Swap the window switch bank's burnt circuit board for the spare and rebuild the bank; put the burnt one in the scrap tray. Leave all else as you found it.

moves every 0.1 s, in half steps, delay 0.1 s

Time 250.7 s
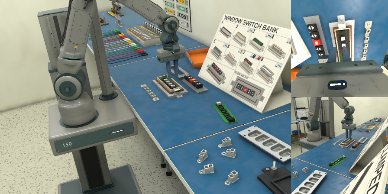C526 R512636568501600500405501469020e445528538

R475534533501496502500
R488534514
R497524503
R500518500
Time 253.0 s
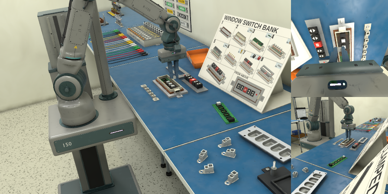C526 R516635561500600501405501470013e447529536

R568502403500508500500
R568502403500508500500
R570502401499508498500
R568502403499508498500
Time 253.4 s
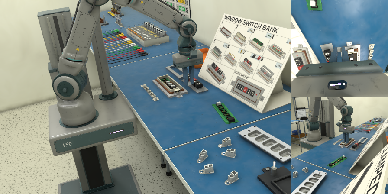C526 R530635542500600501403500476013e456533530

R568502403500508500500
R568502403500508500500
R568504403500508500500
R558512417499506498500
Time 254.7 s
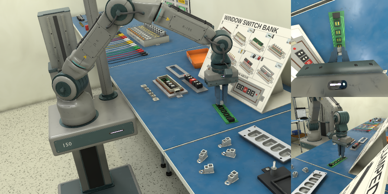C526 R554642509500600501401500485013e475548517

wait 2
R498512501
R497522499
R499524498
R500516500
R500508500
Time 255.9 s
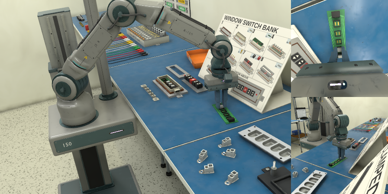C526 R554646509500600501401500485013e476549516

R500500500499500498507
hold
hold
R498492501
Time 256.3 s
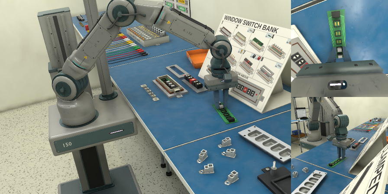C526 R554646509501600500401501485020e476549516

R498480501
R494464508
R485448519500498500500
R468450544500496500500
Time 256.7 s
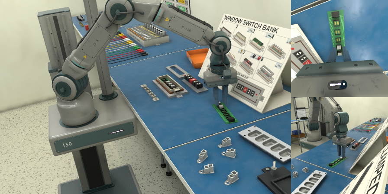C526 R554642510501600500401501485020e474547517

R448468569500494500500
R436490585501492502500
R432496590501492502500
R432498590502492499500
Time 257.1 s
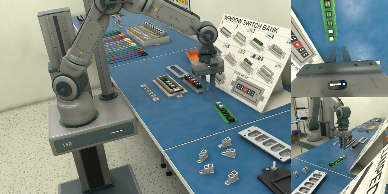C526 R543636524501600500402501480020e466539522

R434496590502492499500
R434496590500492500500
R434496590501492502500
R432496590500492500500
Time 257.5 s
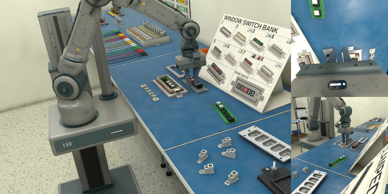C526 R530636541501600501403501475020e456533529

R431498588500492500500
R432498590500492500500
R434498590501492502500
R443506579501492502500
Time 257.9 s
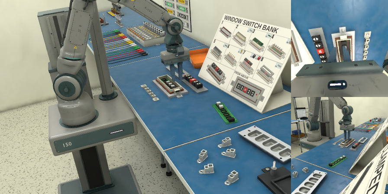C526 R517636557501600501405501470020e447528535

R457522557
R475534533
R488534514500498500500
R497524503
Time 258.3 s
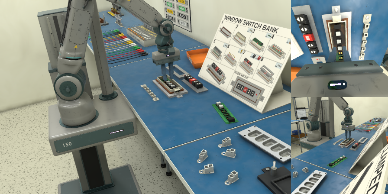C526 R508640570501600501406501467020e445528538

R500516500
R499510498
hold
hold
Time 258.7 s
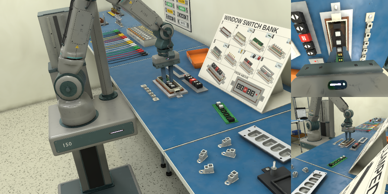C526 R508643570501600501406501466020e447529539

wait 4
R501500502500500500487
hold
R500500500
hold
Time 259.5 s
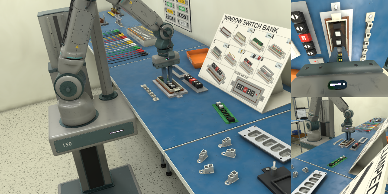C526 R508643570501600501406501466013e447529539

R500498500
R500486500
R503472497
R516460476500502500500
R532460454500504500500
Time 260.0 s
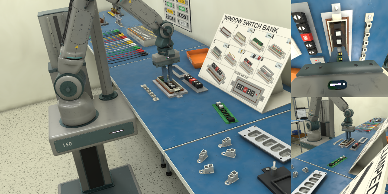C526 R508641570501600501406501466013e446528539

R549472428501506502500
R559490413501508502500
R566502402500508500500
R568502401499508498500
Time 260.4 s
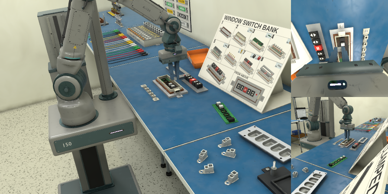C526 R517635557500600501405500469013e447528535

R568502401499508498500
R568502401500508500500
R566502402500508500500
R566502402500508500500
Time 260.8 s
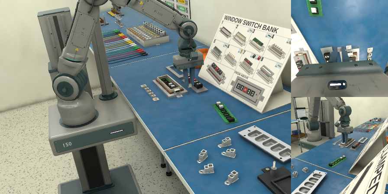C526 R529635540501600501403501474013e455532528

R566502402499508498500
R568502403500508500500
R566502404500508500500
R564506409500508500500
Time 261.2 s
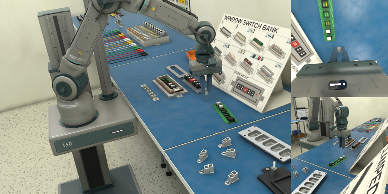C526 R544636518500600501402501480013e465539521

R549522428497506499500
R532534454497504499500
R514534479
R505520490
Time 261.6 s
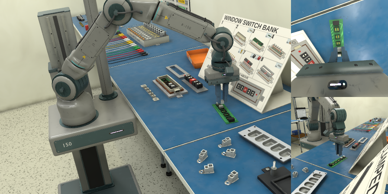C526 R555639504500600501401500484013e474548515

R499508498
hold
hold
R501500502
hold
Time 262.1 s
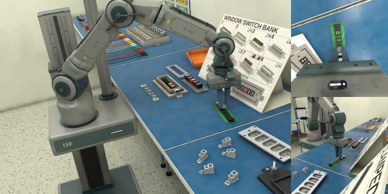C526 R555642503501600501401501485013e475549514

hold
hold
R500510500
R500518500
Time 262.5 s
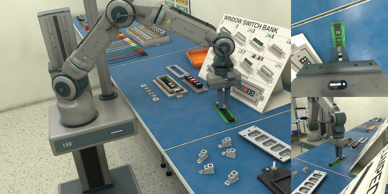C526 R555642503501600501401501485013e476549514

R500522500
R500516500
R498510501
hold
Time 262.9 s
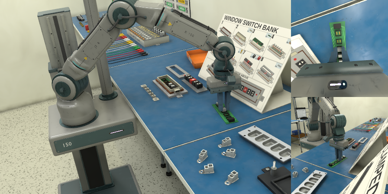C526 R556646503501600501401501485013e477550514

hold
hold
R500500500500500500510
R500500500500500500507
hold
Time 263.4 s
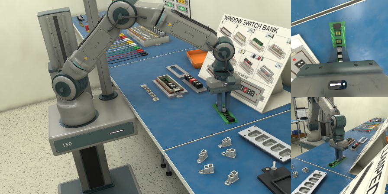C526 R555646503501600501401501485023e477550514

hold
R500498500
R500488500
R499474503
R490454514500498500500
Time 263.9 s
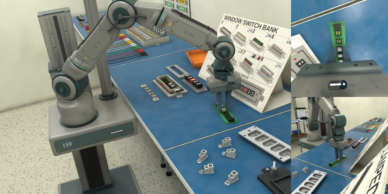C526 R556645503501600501401501485020e477550514

R476446531
R459458557502494499500
R444480576502494499500
R436494589500492500500
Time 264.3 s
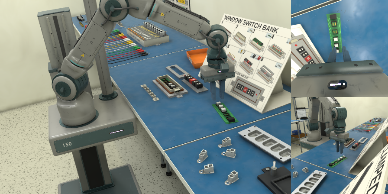C526 R550637511501600501402501482020e471544517

R432496592500492500500
R434496592500492500500
R434498590500492500500
R434496590501492502500
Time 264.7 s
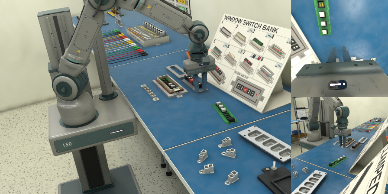C526 R536636529501600501403502477020e460536524

R434496590501492502500
R436496589500492500500
R434498590500492500500
R434496590500492500500
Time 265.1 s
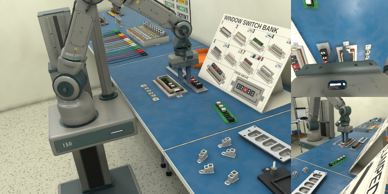C526 R523636546501600501404501471020e451530531

R437500587501492502500
R451514570501494502500
R466530546500496500500
R484536522
